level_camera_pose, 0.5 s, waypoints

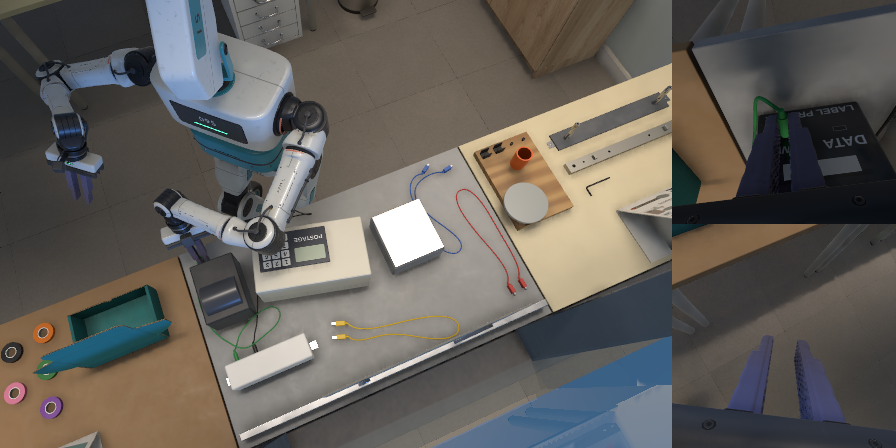R -748 1247 539, -26 90 -35, -95 -18 25, 24. L -425 1401 386, 15 91 -38, 93 0 37, 10. Base. Camera 1458, -1 94 34, 100 1 0
R313812385474590465405482525024 L394850346515591462593500537010 B500500500

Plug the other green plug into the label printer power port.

L394850346515592463593500536000
